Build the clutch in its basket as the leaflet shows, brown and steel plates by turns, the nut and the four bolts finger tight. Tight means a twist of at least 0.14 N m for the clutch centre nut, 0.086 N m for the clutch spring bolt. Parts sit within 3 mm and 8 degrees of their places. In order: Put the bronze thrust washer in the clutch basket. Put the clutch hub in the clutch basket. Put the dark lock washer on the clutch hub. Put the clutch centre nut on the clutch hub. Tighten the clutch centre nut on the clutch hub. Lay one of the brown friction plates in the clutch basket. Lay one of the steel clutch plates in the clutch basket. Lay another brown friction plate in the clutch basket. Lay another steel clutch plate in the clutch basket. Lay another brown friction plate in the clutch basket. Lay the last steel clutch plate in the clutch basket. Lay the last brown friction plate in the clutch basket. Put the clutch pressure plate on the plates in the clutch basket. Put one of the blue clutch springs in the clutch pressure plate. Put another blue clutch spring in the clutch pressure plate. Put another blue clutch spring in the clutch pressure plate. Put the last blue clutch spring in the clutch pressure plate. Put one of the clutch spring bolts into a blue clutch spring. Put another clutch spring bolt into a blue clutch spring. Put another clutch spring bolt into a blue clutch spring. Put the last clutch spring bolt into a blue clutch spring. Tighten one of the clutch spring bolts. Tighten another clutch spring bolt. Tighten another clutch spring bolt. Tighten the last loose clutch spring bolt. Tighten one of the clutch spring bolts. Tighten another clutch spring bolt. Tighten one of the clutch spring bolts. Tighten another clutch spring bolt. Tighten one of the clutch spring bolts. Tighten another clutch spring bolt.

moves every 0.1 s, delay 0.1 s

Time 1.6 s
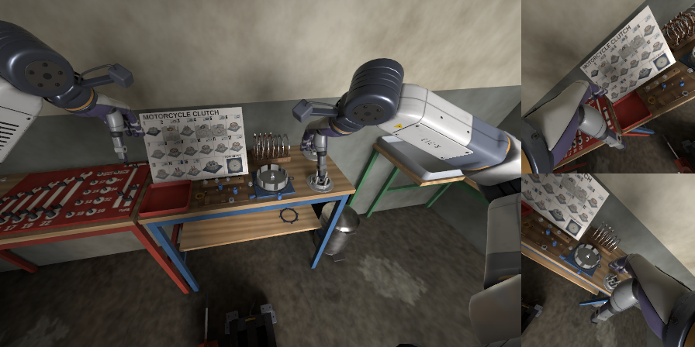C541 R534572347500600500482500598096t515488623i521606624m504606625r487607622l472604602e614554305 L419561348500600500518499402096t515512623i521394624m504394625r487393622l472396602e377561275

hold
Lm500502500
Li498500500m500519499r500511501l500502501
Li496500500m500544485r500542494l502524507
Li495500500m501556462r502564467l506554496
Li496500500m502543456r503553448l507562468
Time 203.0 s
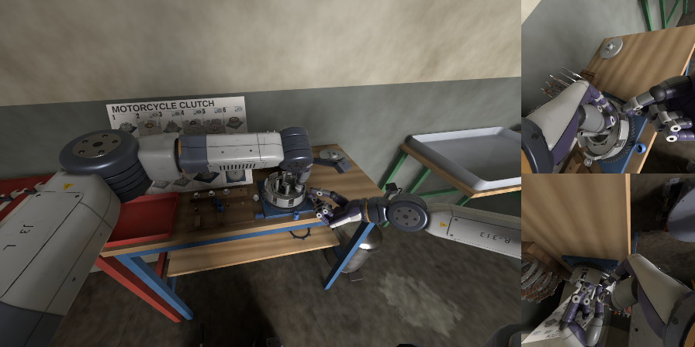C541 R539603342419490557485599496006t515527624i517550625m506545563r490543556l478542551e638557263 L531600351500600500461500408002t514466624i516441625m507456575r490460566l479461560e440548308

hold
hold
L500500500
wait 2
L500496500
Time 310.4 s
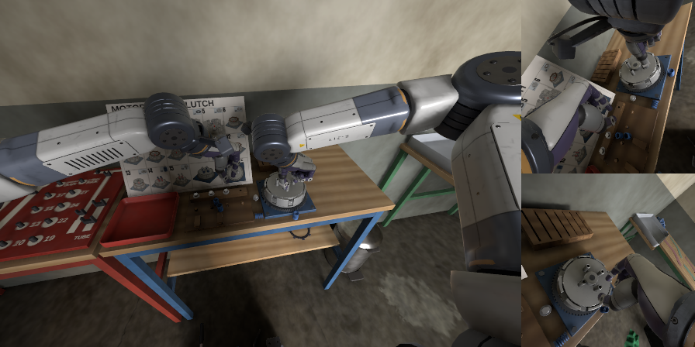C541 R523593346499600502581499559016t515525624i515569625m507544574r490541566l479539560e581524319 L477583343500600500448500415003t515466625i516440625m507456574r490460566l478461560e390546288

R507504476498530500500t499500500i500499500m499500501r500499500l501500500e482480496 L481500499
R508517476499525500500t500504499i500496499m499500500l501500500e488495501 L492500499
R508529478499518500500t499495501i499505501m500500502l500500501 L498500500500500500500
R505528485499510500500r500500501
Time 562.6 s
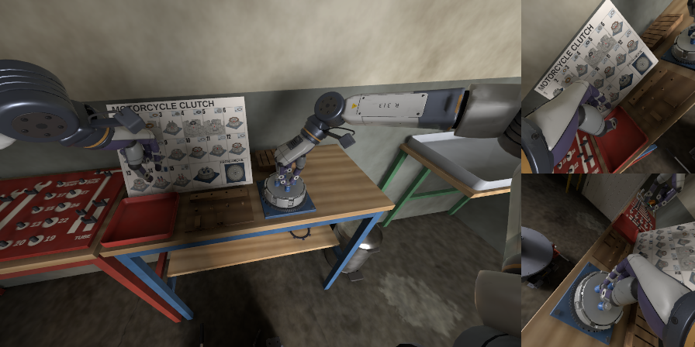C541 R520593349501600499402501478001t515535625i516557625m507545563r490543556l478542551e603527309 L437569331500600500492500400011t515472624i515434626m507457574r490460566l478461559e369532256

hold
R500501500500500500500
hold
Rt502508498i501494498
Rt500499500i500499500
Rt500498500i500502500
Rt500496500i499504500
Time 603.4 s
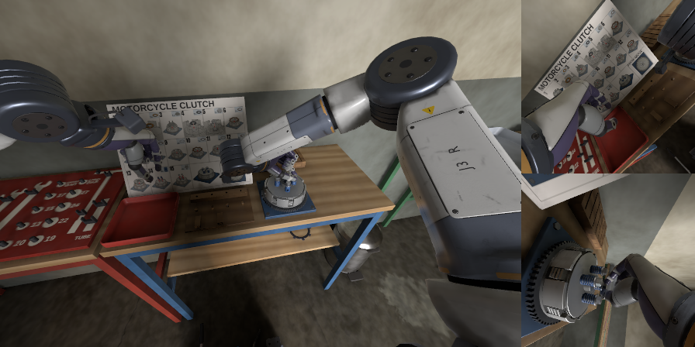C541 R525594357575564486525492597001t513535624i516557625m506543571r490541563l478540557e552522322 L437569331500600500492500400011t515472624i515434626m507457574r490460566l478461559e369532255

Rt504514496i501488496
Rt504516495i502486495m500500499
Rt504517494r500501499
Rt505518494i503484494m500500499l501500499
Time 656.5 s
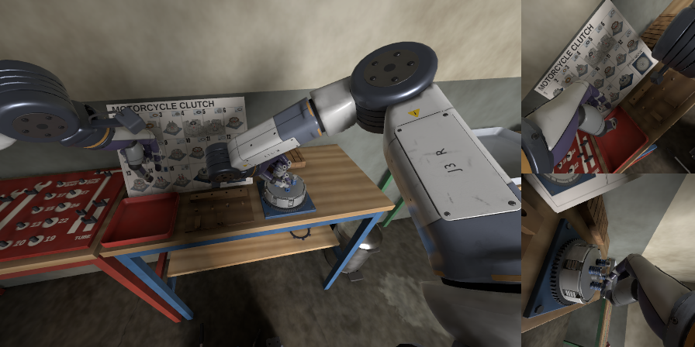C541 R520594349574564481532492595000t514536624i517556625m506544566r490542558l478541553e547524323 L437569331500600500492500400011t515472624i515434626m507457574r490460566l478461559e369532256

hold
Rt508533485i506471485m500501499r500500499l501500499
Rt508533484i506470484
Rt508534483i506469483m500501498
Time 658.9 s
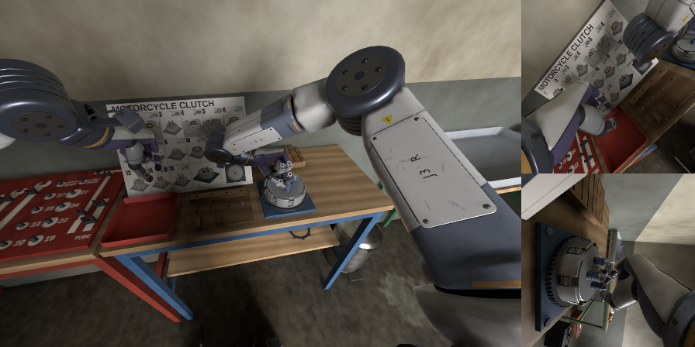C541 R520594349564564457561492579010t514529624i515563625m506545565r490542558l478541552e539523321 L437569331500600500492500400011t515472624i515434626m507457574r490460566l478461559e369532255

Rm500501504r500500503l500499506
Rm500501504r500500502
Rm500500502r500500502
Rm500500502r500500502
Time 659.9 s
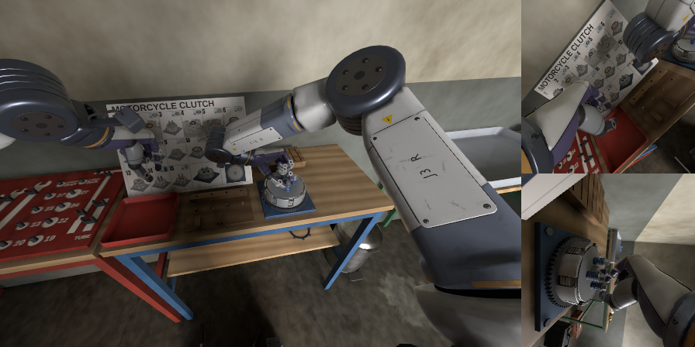C541 R520594350564564457561492579010t515529624i515565625m507544574r490540566l479539559e539523321 L437569331500600500492500400011t515472624i515434626m507457574r490460566l478461559e369532255

R498500496500472500500
R498500495500466500500
R499500495500466500500
R500500495500466500500
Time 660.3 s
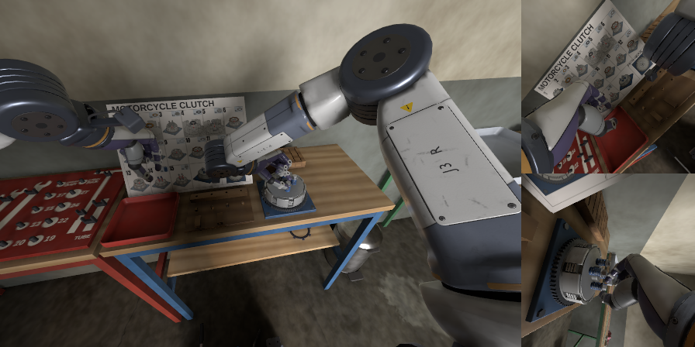C541 R519594349575564484527492596010t515529624i515565625m507544574r490540566l479539559e542518319 L437569331500600500492500400011t515472624i515434626m507457574r490460566l478461559e369532256

R500500495500466500500e524485495
R501500495500467500500e533494499
R502501496500467500500e542503503
R502501496500466501500e545502499
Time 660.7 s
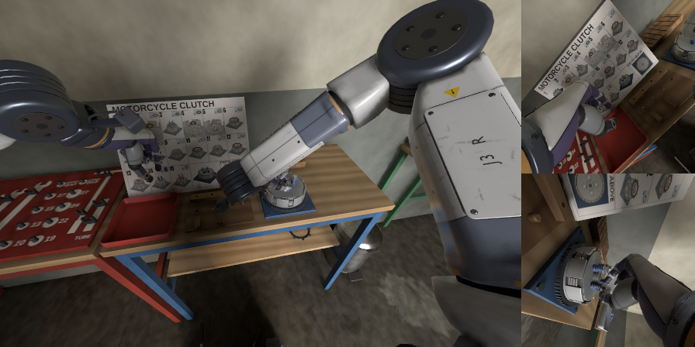C541 R519594349574563522478492597010t515529624i515565625m507544574r490540566l479539559e552512317 L437569331500600500492500400011t515472624i515434626m507457574r490460566l478461559e369532256

R502500496499468501500
R502500497500480500500
hold
hold
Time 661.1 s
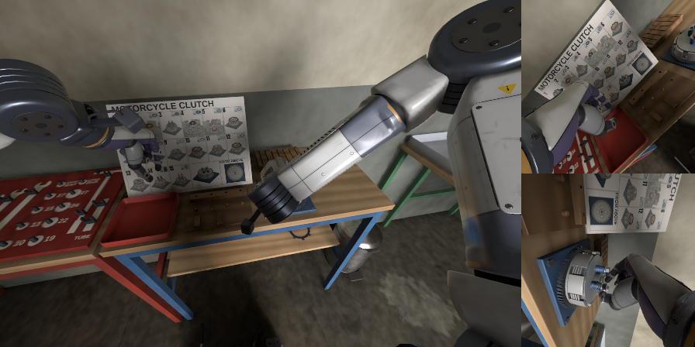C541 R519594348561564547445492583010t515529624i515565625m507544574r490540566l479539559e567511316 L437569331500600500492500400011t515472624i515434626m507457574r490460566l478461559e369532256

hold
hold
hold
hold
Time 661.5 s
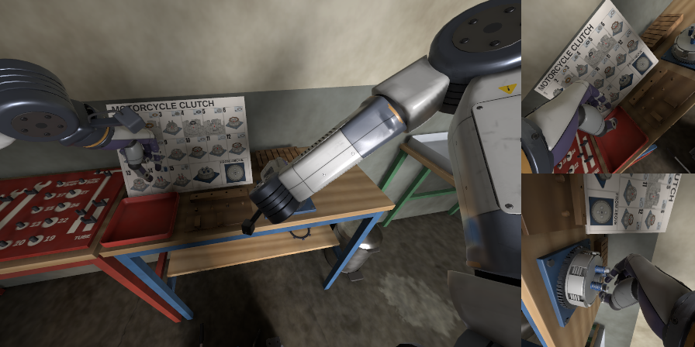C541 R520594348561564547445492583010t515529624i515564625m507544574r490540566l479539559e567512316 L437569331500600500492500400011t515472624i515434626m507457574r490460566l478461559e369532255

hold
R499500500499500500500t500504500i500497500
hold
Ri500496500
Rt500499500i500496500
Ri500496500
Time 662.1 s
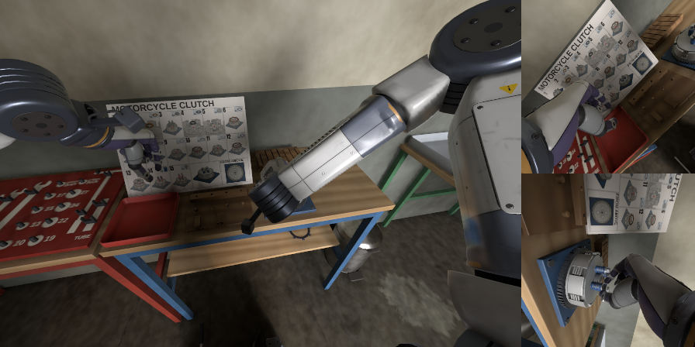C541 R519594348561564546445493583007t515531624i515562625m507544574r490540566l479539559e567511316 L437569331500600500492500400011t515472624i515434626m507457574r490460566l478461559e369532256

Ri500496500
Ri501496500
R500500500500501500500t501507498i501495498
R500500501500508500500t501508498i501494497m500499498r500500498l500500499
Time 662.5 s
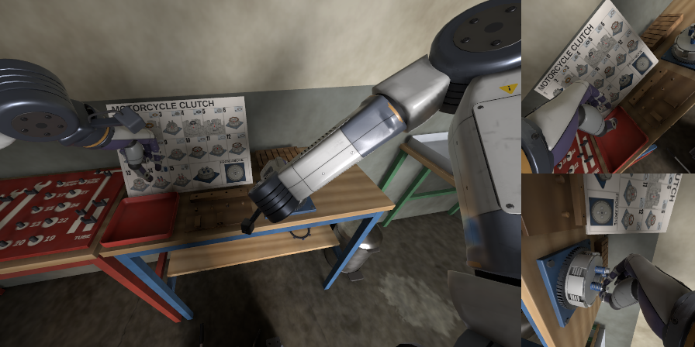C541 R519594348561564546445492583005t515530624i516558626m507544574r490540566l479539559e567511316 L437569331500600500492500400011t515472624i515434626m507457574r490460566l478461559e369532255

R499500502500516500500t501508499i501494498m500500497r500500497l501500498
R498500502500520500500t501507499i501493498l501500497
R498501502500519500500t501508498i501492498m500500497r500500497
R500501501500512500500t502509497i501491497m500500497r500500497l500500498
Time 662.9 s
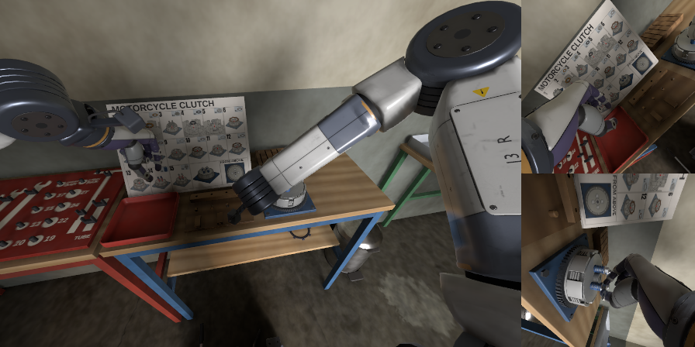C541 R519594349570564532465492593002t514533624i516556625m507544571r491540563l479539557e561513317 L437569331500600500492500400011t515472624i515434626m507457574r490460566l478461559e369532255

Rt503511497i501490497m500500497l500501498
Rt504512496i502489496m500500497r499501498
Rt504513496i502488495
Rt504514496i503487495l500501499
Ri503486494
Rt504516495i502485494
Rt504517494i502483493
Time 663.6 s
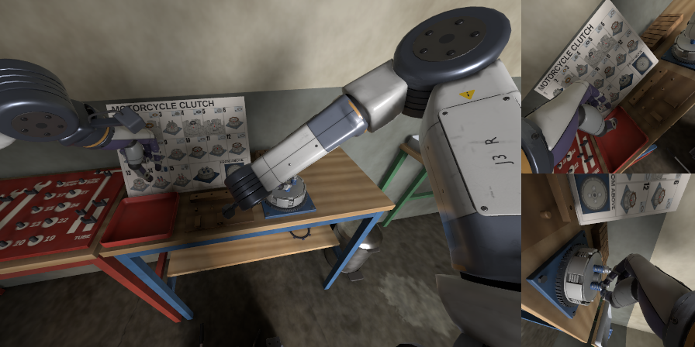C541 R519594349572564527471492595001t514534624i516556625m507544567r490541560l478541554e558514318 L437569331500600500492500400011t515472624i515434626m507457574r490460566l478461559e369532256

Rt504518494
R500500500500505500500t505519493i504482492
R500500502500513500500t505520493i503480492r500501499
R499502502499514500500t504521492i501479491m500500499
Rt502523490i497480490l500500499
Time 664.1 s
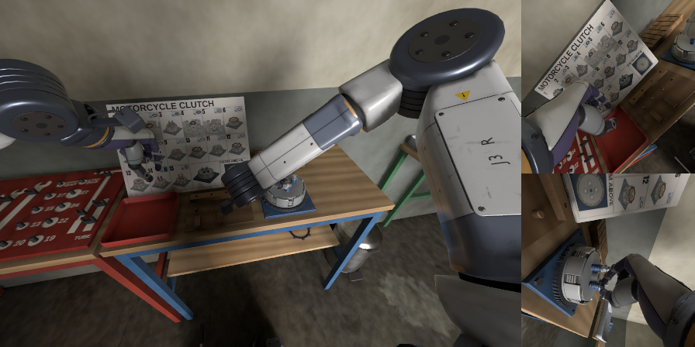C541 R519593349574564519482491598000t517534624i523554625m507544567r490542560l478541554e555515319 L437569331500600500492500400011t515472624i515434626m507457574r490460566l478461559e369532256

Rt504525490i499479490r500500499
Rt507526489i503478489m500500499
hold
Rt509528488i505477489l501500499
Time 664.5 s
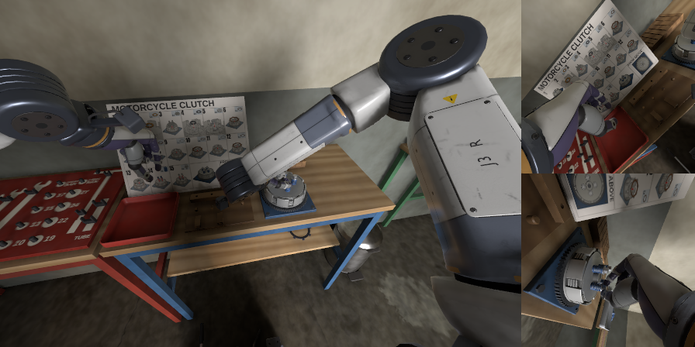C541 R519594349575564516485492599000t513534624i516555625m507544566r490542559l478541553e555516319 L437569331500600500492500400011t515472624i515434626m507457574r490460566l478461559e369532255

Rt508529487i505476488m500501499r500501499
Rt509530486i505475487
R501501499500501500500t509531486i506474487r500501499l500501499
Rt509531485i506473485m500500499
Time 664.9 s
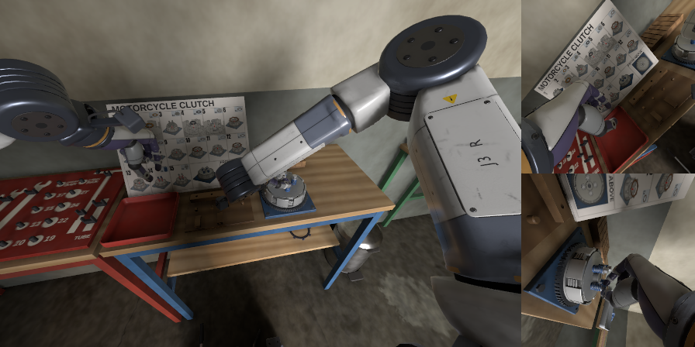C541 R519594349575564516485492599000t513534624i516555625m507545565r490542558l479541553e555516319 L437569331500600500492500400011t515472624i515434626m507457574r490460566l478461559e369532255

Rt509532485i506472485r500500499
R501501500500502500500t509533484i506471484m500500499
R501501501500508500500t509534483i506470483m500500499
R500501501499515500500
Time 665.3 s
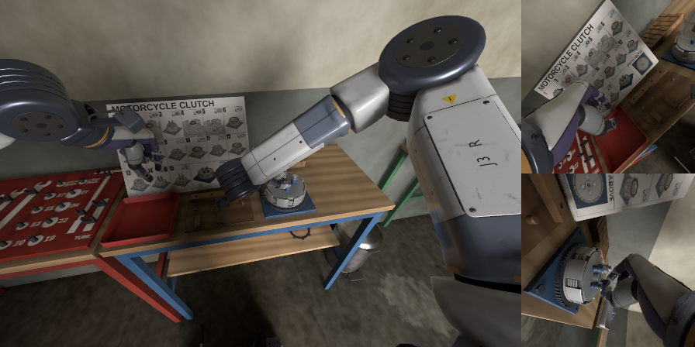C541 R519594349575564514488492599000t513535624i516555625m507545564r490542557l478542552e553516320 L437569331500600500492500400011t515472624i515434626m507457574r490460566l478461559e369532255

R500501501499512499500
hold
R501501499500501500500
Rt510535482i506470483m500500499r500501499l500500499
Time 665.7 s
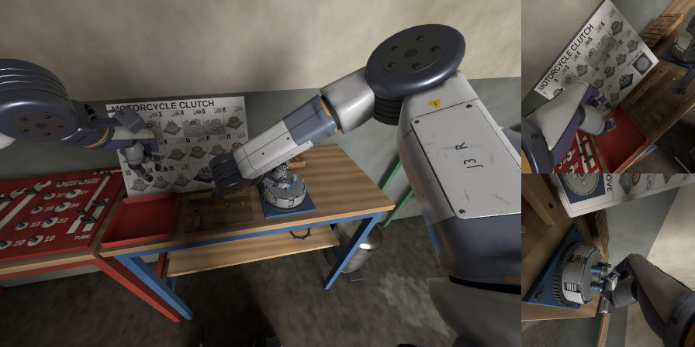C541 R519594349577564505500493600000t513535624i517555625m507545564r490542557l478542552e551518320 L437569331500600500492500400011t515472624i515434626m507457574r490460566l478461559e369532255

hold
hold
R501501501500509500500
R501501502500516500500
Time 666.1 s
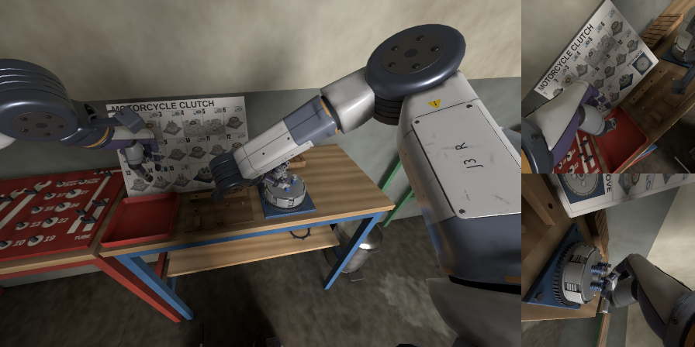C541 R519594349577564505500492600000t513535624i516555625m507545563r490543556l478542551e551518320 L437569331500600500492500400011t515472624i515434626m507457574r490460566l478461559e369532255

R500501501499512500500
hold
R501501499500501500500
hold
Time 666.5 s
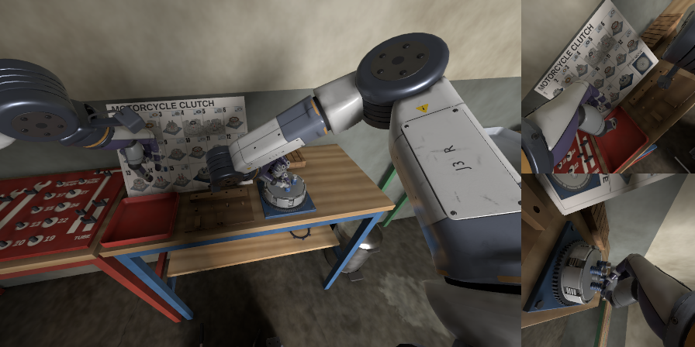C541 R519594349576564493515493599000t513535624i516555625m507545563r490543556l478542551e549520321 L437569331500600500492500400011t515472624i515434626m507457574r490460566l478461559e369532255

hold
R501501500500509500500
R501501501500516500500
R501501501499513499500t511535482
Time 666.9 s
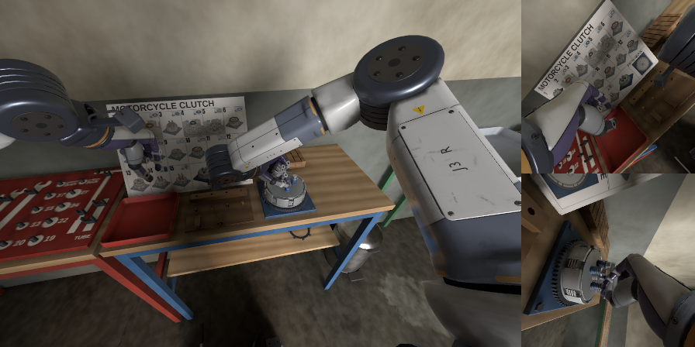C541 R519594349575565485526492596000t515536623i516555625m507545563r490543556l478542551e547522322 L437569331500600500492500400011t515472624i515434626m507457574r490460566l478461559e369532255

R502501500499505499500
Rt506529485
hold
hold
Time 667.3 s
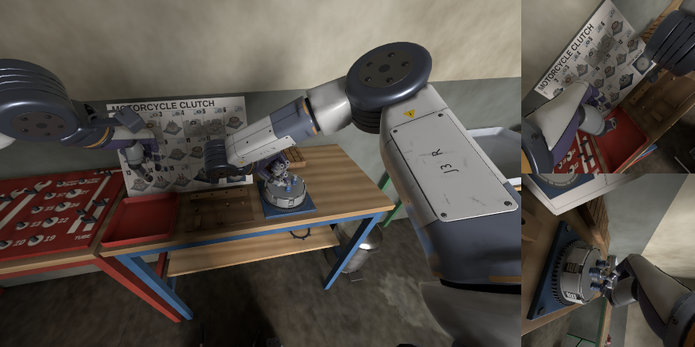C541 R519594349575564482530493595000t517539623i516555625m507545563r490543556l478542551e546522322 L437569331500600500492500400011t515472624i515434626m507457574r490460566l478461559e369532255

hold
R501500500500500500500
hold
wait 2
R500500500
